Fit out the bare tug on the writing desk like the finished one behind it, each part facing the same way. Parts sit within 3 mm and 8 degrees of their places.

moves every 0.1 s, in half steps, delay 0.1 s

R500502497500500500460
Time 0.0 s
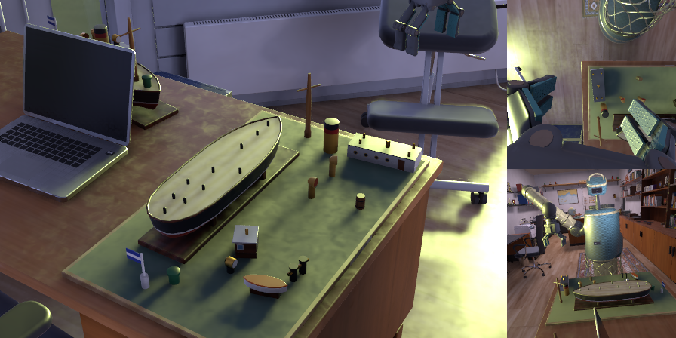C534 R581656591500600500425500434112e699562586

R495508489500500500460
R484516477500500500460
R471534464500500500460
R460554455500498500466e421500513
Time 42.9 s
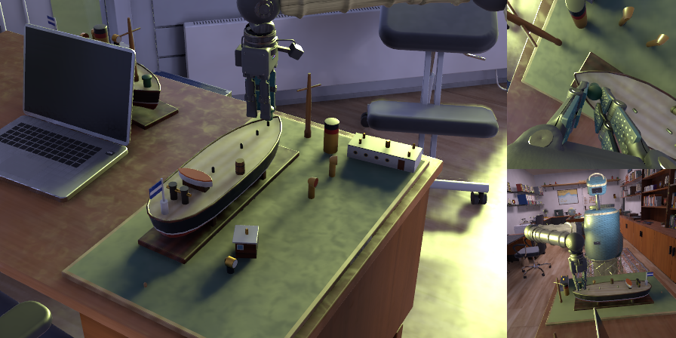C534 R500693595500600500471500404022e621633612

hold
hold
R502502499
R502504499
R502506499
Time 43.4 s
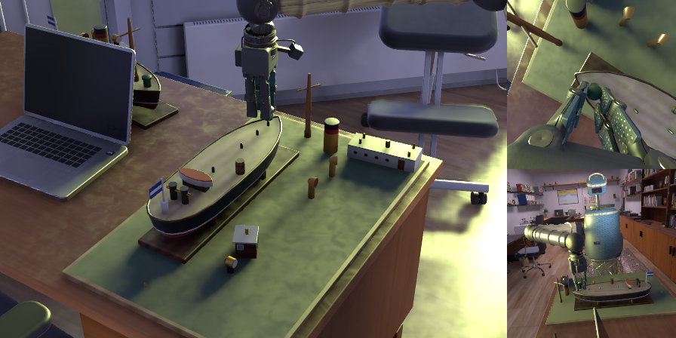C534 R500693595500600500471500404022e620633612

R500510497
R500510497
R500510497
R502510499
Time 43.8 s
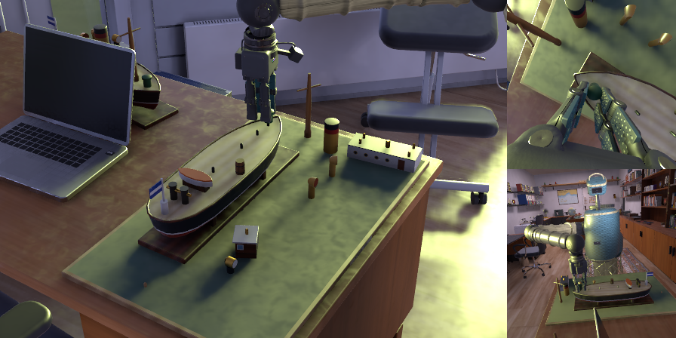C534 R500695595500600500471500404022e620634612

R502512499
R502512499
R502510499
hold
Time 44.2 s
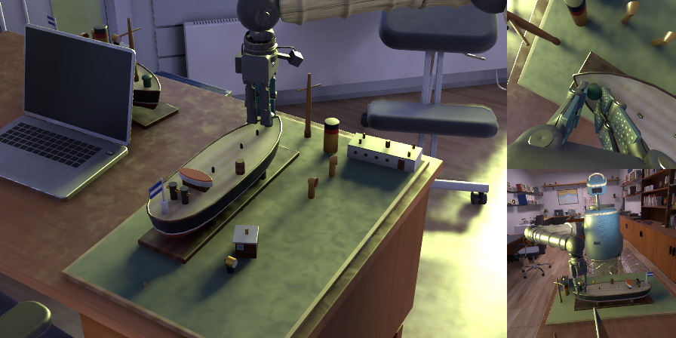C534 R500697595500600500471500404022e620634612

hold
R502500499
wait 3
R502500499500500500517
hold
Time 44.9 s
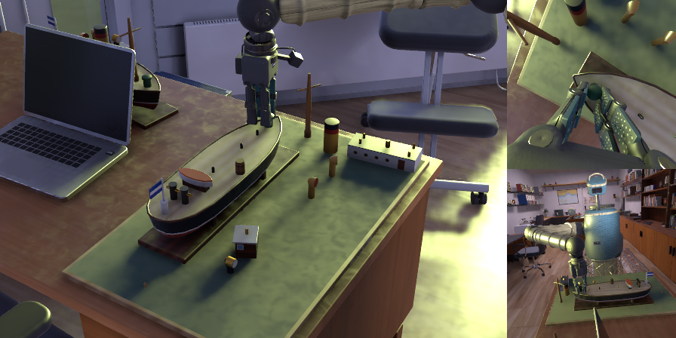C534 R500697595500600500471500404022e620634612

hold
hold
R500494497
R503474498
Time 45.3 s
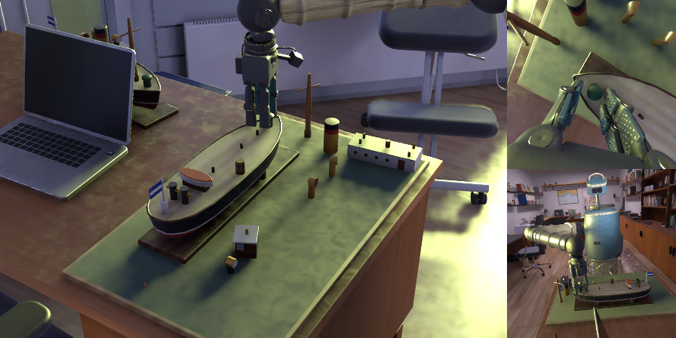C534 R500697595500600500471500404039e620634612

R515456497501502502539
R539448496501504502500e527486510
R565452498500504500500e548492519
R589470500499506498500e570492526
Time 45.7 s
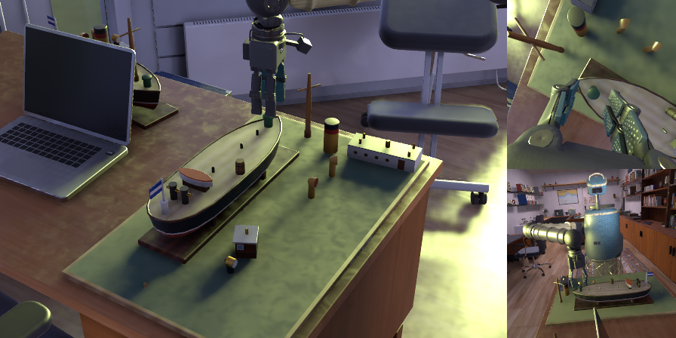C534 R505688595499600501469500405065e625630613

R602486498499508498500e583500529
R602496498500508500500e583504526
R596508500500508500500e578510523
R588524498499508498500e568522520
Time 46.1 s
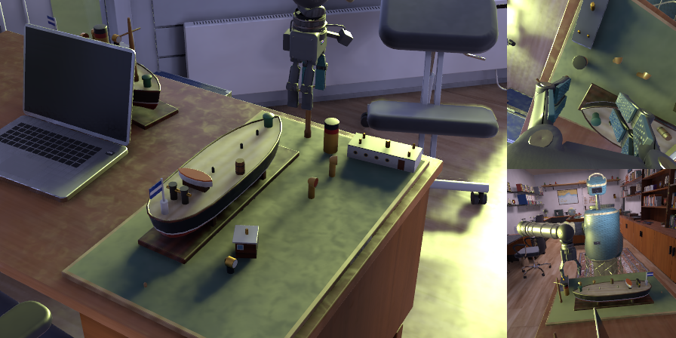C534 R529686595499600501463500407078e648628620

R582540498499506498500
R585556498499506498500
R589562497499508498500e572538515
R590562499499508498500e570540511
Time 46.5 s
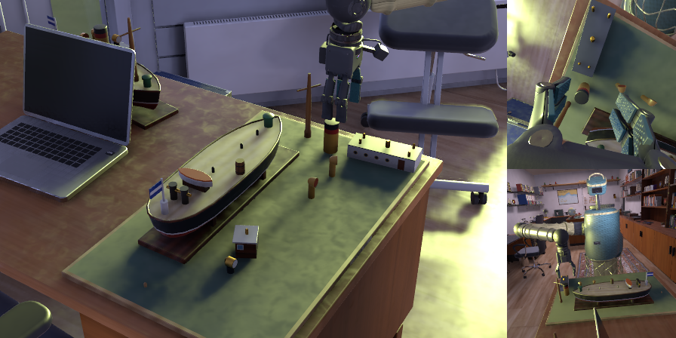C534 R547696595499600501458500409078e665633624

R580560499499506498500e563538509
R558550498
R535536497500502500500
R516518498
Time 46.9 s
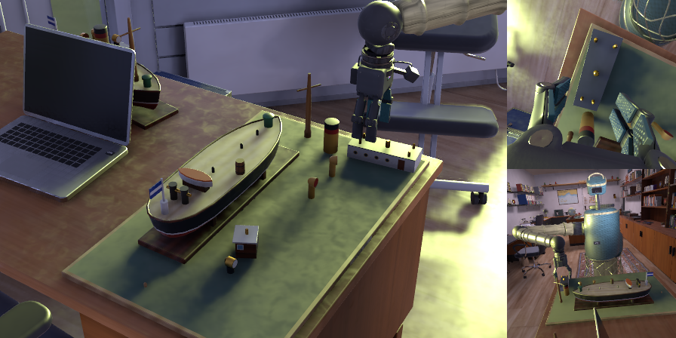C534 R559706595499600500456500410078e676637625

hold
R500500497
hold
hold
R499514498
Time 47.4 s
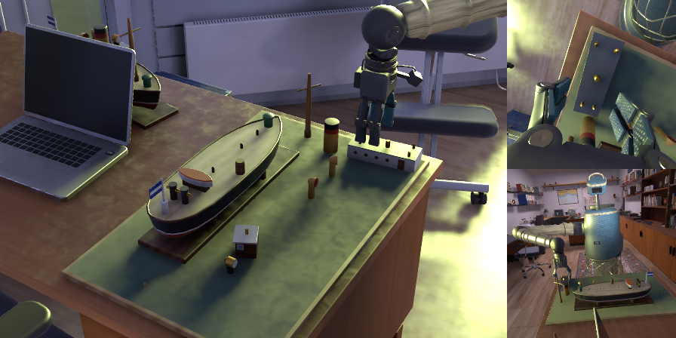C534 R560707595499600500455500411078e678638625

R497528500
R497538500500498500500e484524502
R500538500e487530502
R502532499
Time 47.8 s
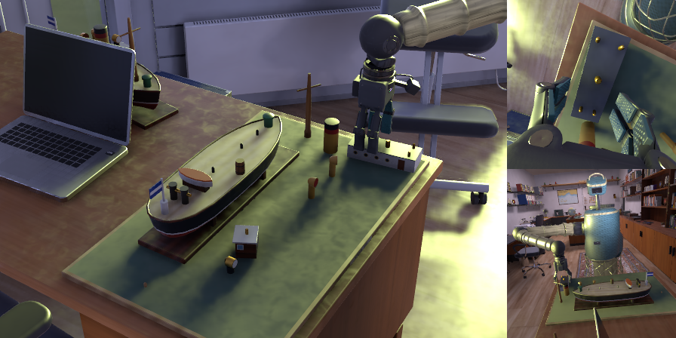C534 R560713595500600500456500410078e677640625

R500520497
R500510497
hold
R502500499500500500460
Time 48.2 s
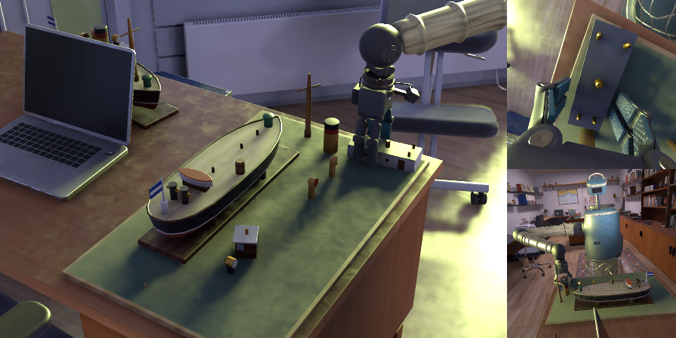C534 R560717595500600500456500410078e677643625

R500500497500500500460
R500500497502500499460
R500500497502500499460
R502502499500500500490
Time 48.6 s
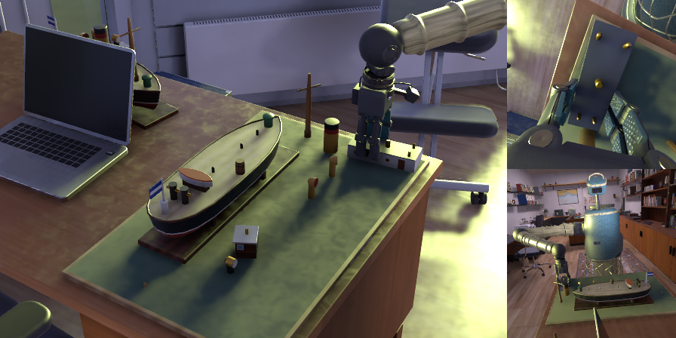C534 R560717595500600501456500410053e676642625

R502500499500500500490
R502500499500500500490
hold
hold
R499478498
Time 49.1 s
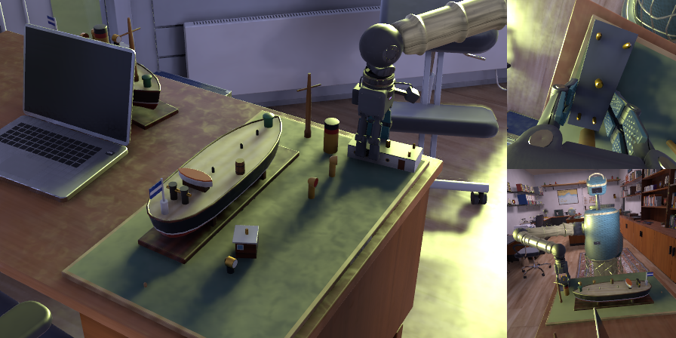C534 R560717595500600500456500410053e677642625

R499452498e492486499
R496422495500504500500e488472497
R490404493500508500500e482464496
R471408487500520500500e459464495
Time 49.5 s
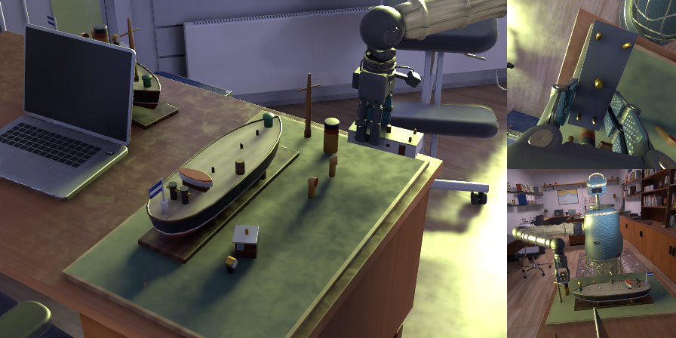C534 R559705595499600500454500411053e677638625

R450426479499532498500e436468494
R425452471499548498500e410474491
R406468462500562500500e388474485
R398476458501566502500e382478479
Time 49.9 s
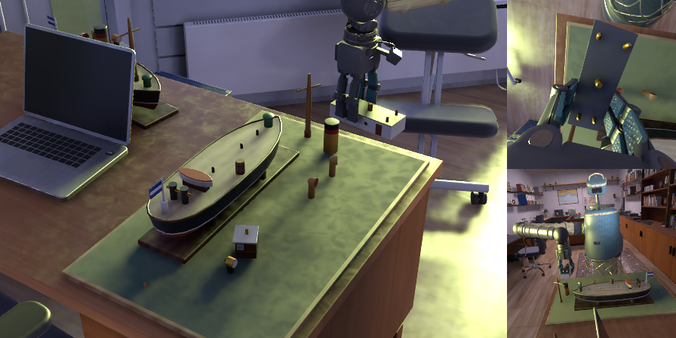C534 R544690589501600499426500433053e660628622

R396476459501568502500e386482476
R399476459501568502500e387484470
R399480459501568502500e388484465
R396486459501568502500e390490461
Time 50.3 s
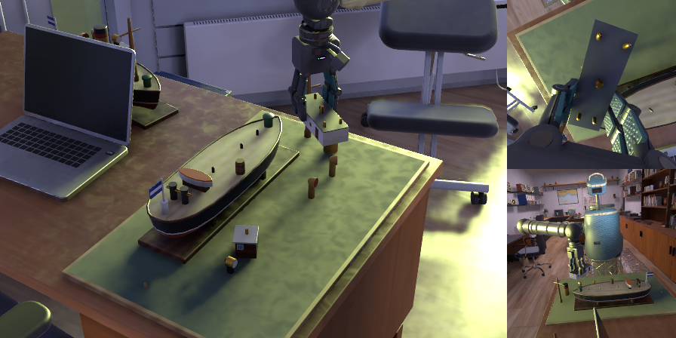C534 R524685581501600500404501471053e643623618

R396494459501568502500e390496456
R396500459502570503500e390498451
R397502461502568503500e395502447
R407510464501562502500e404510449
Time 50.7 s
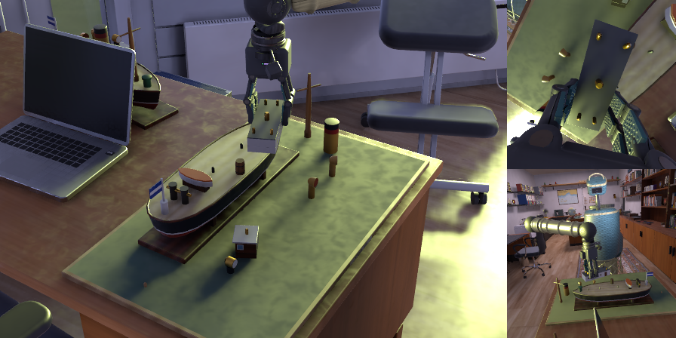C534 R498684572501600500404501529053e615619606

R425524471500550503500e422516457
R453538482501532504500e447526474
R480542492501516502500e473532490
R496528498e486528498
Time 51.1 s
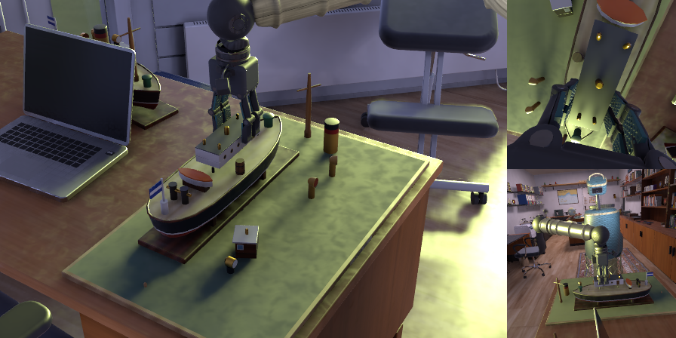C534 R487690567501600500415500552053e604621600

hold
hold
hold
hold
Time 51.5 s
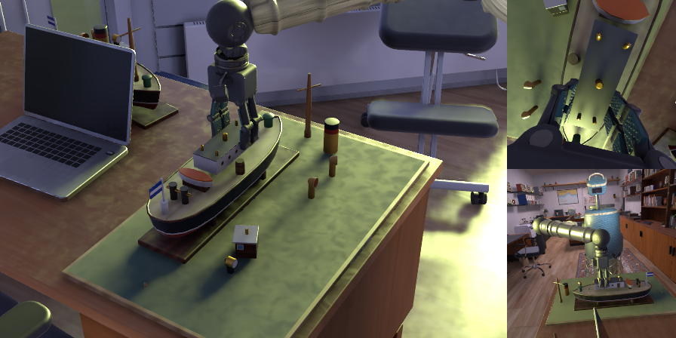C534 R487692567500600500415500553053e603623600

R502502499
R502506499
R502510499
R502510499
R502510499
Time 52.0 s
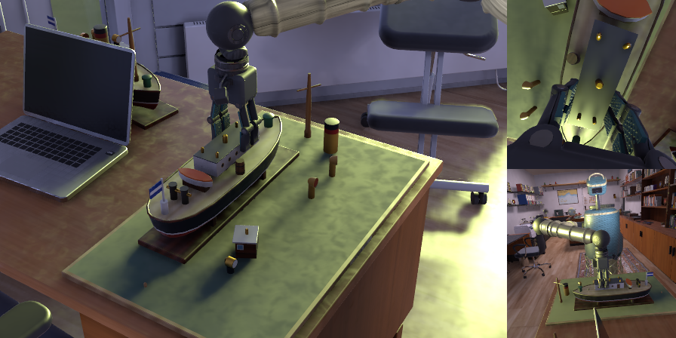C534 R487694567501600500415500553053e603623600

R502510499
R502510499
R502510499
R502510499
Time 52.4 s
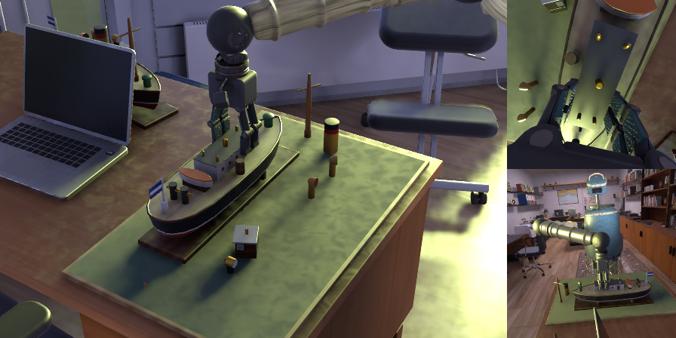C534 R487696567500600500415500553053e603624600

R502508499501500502500
hold
hold
R502500499
hold
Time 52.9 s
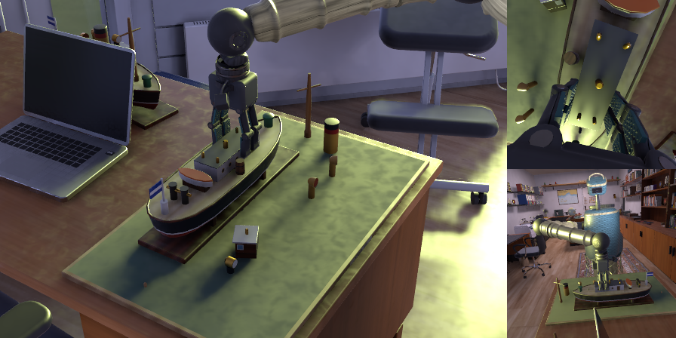C534 R487697567500600500415500553053e603624600

hold
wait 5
R502500499500500500515
hold
hold
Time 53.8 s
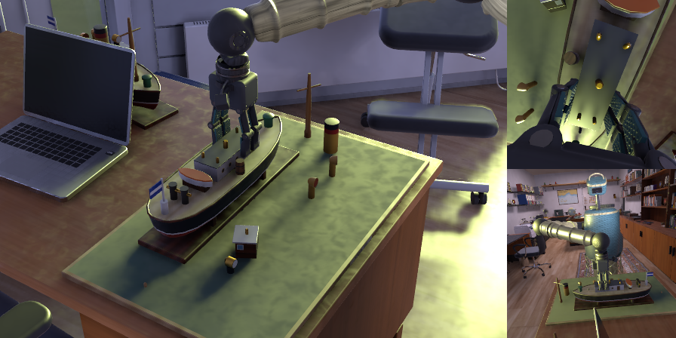C534 R487696567500600500415500553057e603624600

hold
hold
R500488497
R500468497
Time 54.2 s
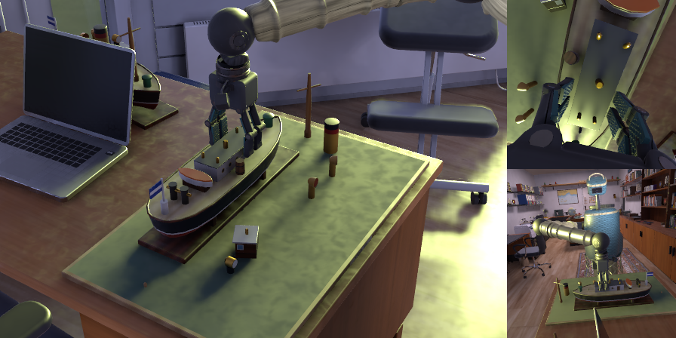C534 R487696567500600500415500553069e603624600

R505450496e495488494
R509442496500500500472e499486496
R528458495e515488507
R555478490e534492520
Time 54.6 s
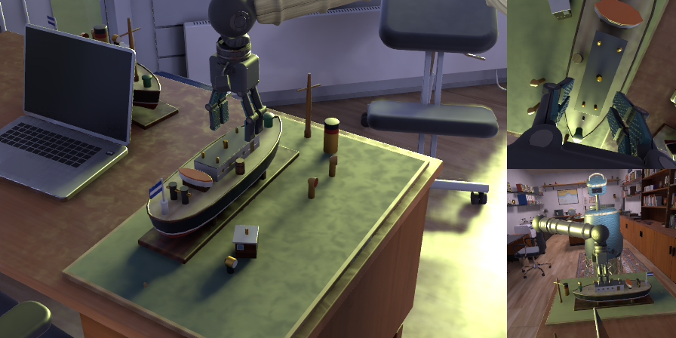C534 R488686567500600500415500553064e605619600

R582498483e553500533
R600508482e568502540
R602522481e567508538
R590540482e556520533
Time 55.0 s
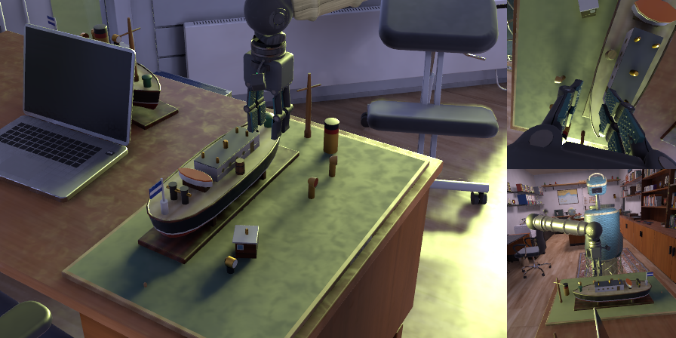C534 R509686563499600500415499553041e621615608

R577560484e543530528
R574576486e537540527
R561574488e525542521
R543562491e516536516
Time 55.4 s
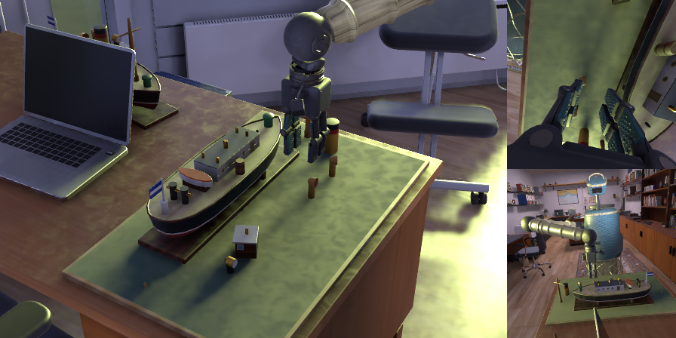C534 R524700561500600500415499553041e631621614

R523538494e503526508
R509516496e498518504
R502502499500502500500
hold
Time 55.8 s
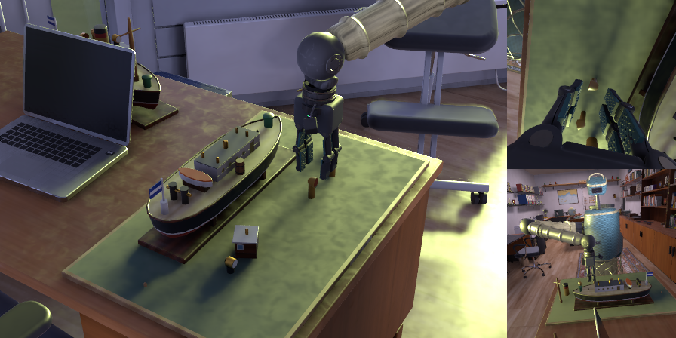C534 R527705560500600500415500553041e633623615

hold
R500510497500498500500
R500522497500496500500
R502532499500496500500
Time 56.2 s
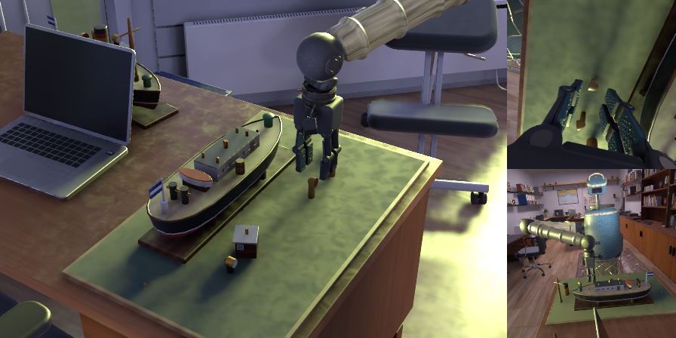C534 R527707560500600500415500553041e632623615

R502536499e490530503
R500530497500498500500e490530503
R500522497e491524501
R502512499
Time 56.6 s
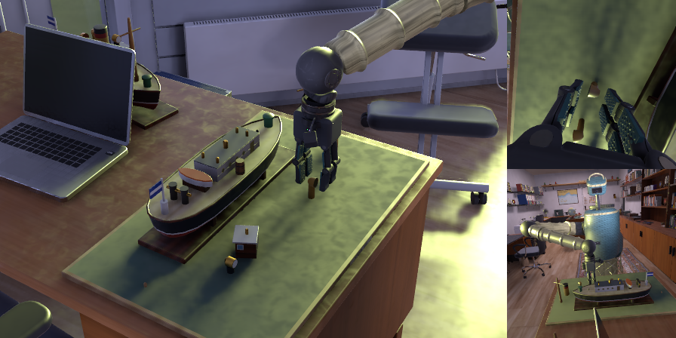C534 R527714560500600500414500551041e631627615

hold
hold
R500502497500500500460
hold
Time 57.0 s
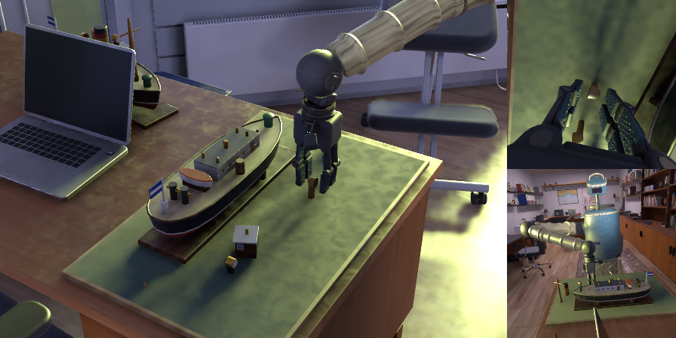C534 R527714560500600500414500551041e631628615

hold
hold
hold
hold
hold
